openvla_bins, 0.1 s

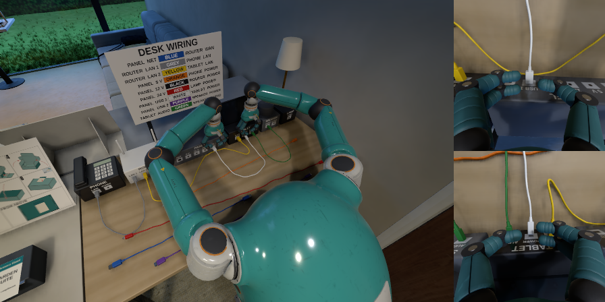R 111 -93 1030, 1 72 69, -88 33 -33, 22, tips 0 -20 130, 12 18 131, -12 21 131. L -57 -26 974, 0 65 76, -88 36 -31, 24, tips 0 21 130, 12 -20 130, -12 -20 130. Base. Camera 754, -1 -69 -72

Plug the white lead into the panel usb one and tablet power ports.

138 125 127 128 137 137 44 128 128 128 128 128 128 128 128 128 126 127 121 127 119 117 49 128 128 128 128 128 128 128 128 128 128 128 128
